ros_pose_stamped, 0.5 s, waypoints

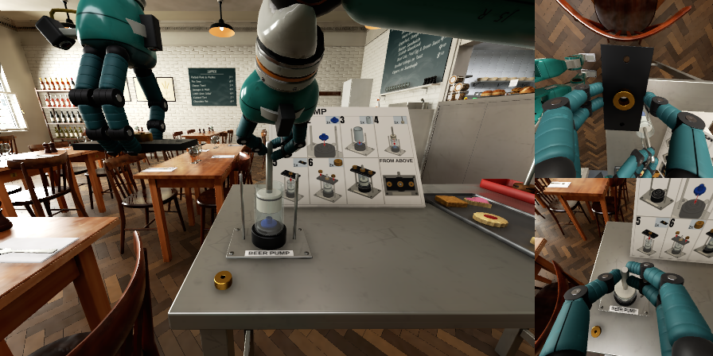R 530 -4 185, 77 10 -63, 14 -99 2, 4, tips 0 -11 145, 12 11 146, -12 11 146. L 461 164 208, -1 0 -100, 100 0 -1, 53, tips 0 35 145, 12 -34 146, -12 -34 146. Base. Head 0 17. Camera 202 0 234, 96 0 -30, 0 -100 0
right_pose: {position: {x: 0.5296, y: -0.0036, z: 0.1850}, orientation: {x: -0.901, y: -0.070, z: -0.428, w: 0.022}}
right_gripper: {position: 0.0043}
right_thumb: {thumb_x: 0.0000, thumb_y: -0.0107, thumb_z: 0.1450}
right_index: {index_x: 0.0115, index_y: 0.0109, index_z: 0.1458}
right_middle: {middle_x: -0.0115, middle_y: 0.0106, middle_z: 0.1464}
left_pose: {position: {x: 0.4611, y: 0.1644, z: 0.2081}, orientation: {x: -0.707, y: -0.707, z: 0.004, w: 0.001}}
left_gripper: {position: 0.0525}
left_thumb: {thumb_x: 0.0000, thumb_y: 0.0352, thumb_z: 0.1450}
left_index: {index_x: 0.0115, index_y: -0.0343, index_z: 0.1463}
left_middle: {middle_x: -0.0115, middle_y: -0.0345, middle_z: 0.1463}
base: {forward: 0.0000, left: 0.0000, turn_left: 0.000}
head: {pan: -0.002, tilt: 0.299}

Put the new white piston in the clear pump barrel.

right_pose: {position: {x: 0.5289, y: -0.0032, z: 0.1502}, orientation: {x: -0.900, y: -0.070, z: -0.429, w: 0.023}}
right_gripper: {position: 0.0000}
right_thumb: {thumb_x: 0.0000, thumb_y: 0.0016, thumb_z: 0.1393}
right_index: {index_x: 0.0115, index_y: 0.0013, index_z: 0.1416}
right_middle: {middle_x: -0.0115, middle_y: 0.0018, middle_z: 0.1428}
left_pose: {position: {x: 0.4609, y: 0.1643, z: 0.2087}, orientation: {x: -0.707, y: -0.707, z: 0.006, w: 0.002}}
left_gripper: {position: 0.0378}
left_thumb: {thumb_x: 0.0000, thumb_y: 0.0185, thumb_z: 0.1412}
left_index: {index_x: 0.0115, index_y: -0.0208, index_z: 0.1435}
left_middle: {middle_x: -0.0115, middle_y: -0.0209, middle_z: 0.1435}
base: {forward: -0.0006, left: 0.0007, turn_left: 0.000}
